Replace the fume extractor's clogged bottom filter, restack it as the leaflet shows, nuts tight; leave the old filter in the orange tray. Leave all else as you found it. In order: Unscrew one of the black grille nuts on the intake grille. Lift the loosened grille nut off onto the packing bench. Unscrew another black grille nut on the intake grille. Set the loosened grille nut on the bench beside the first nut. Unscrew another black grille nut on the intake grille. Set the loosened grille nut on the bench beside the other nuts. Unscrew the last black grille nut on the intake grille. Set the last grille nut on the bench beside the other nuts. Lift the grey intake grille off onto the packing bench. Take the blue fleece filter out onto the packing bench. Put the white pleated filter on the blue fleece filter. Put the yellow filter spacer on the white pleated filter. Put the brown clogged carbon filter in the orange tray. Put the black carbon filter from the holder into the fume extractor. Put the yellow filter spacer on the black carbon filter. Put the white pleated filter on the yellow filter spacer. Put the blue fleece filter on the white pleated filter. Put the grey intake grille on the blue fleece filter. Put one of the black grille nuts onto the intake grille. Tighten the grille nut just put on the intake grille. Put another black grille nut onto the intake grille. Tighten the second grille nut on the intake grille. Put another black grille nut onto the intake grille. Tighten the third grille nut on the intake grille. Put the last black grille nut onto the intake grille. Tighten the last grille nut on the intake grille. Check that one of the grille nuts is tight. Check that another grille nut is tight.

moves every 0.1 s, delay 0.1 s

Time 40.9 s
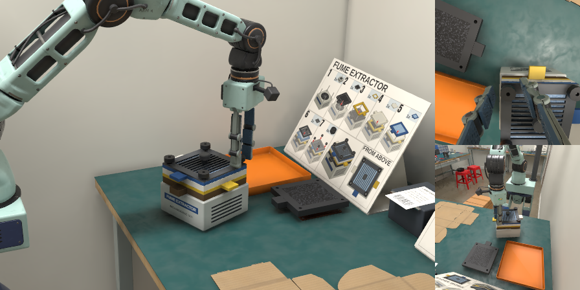C523 R514664627499600499452498412046e446564582

R499492502
R500486501
R497483500500508500500
R492483500500520501500
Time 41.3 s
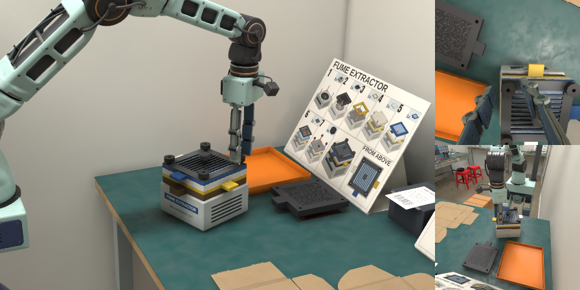C523 R514660627499600499452498412046e446564582

R487486500500533500500
R485490500499543500500
R484494500500547500500
R484496501500547500500
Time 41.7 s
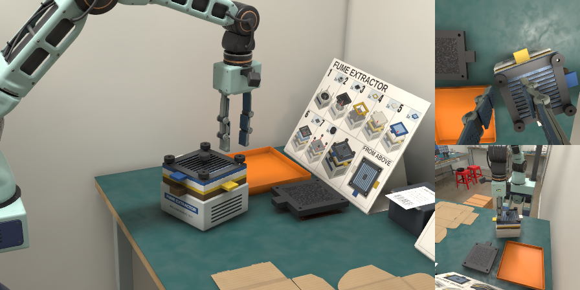C523 R509654627498600499418498443046e440558583

R482496500500548500500
R483497500500548499500
R482498500500549499500
R483499501500547500500
